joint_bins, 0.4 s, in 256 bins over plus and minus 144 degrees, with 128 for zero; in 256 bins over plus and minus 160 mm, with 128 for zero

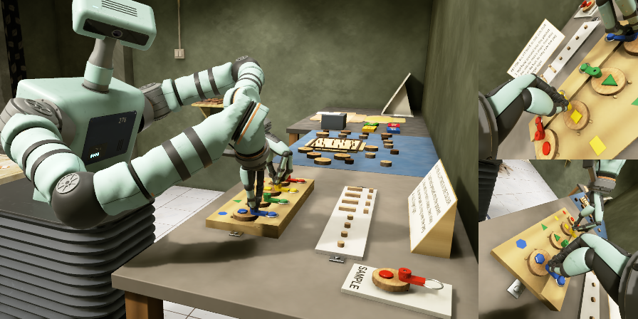R joints 79 45 -27 83 131 -113 -10, 598 -125 850, 1 1 -100, -6 100 1, 0, tips 12 34 105, 19 39 104, 5 40 104. L joints 123 52 -94 107 88 -79 107, 597 44 852, 2 0 -100, -100 9 -2, 0, tips 12 -36 105, 20 -40 105, 5 -42 105. Torso joints 92. Base. Camera 852 -848 1118, -36 91 -23, 93 37 1

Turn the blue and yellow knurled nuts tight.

128 127 128 127 127 128 127 0 128 130 127 127 125 128 128 125 128 127 128 128 127 127 129 127 0 128 123 127 127 131 127 128 130 127 127 128 128 128
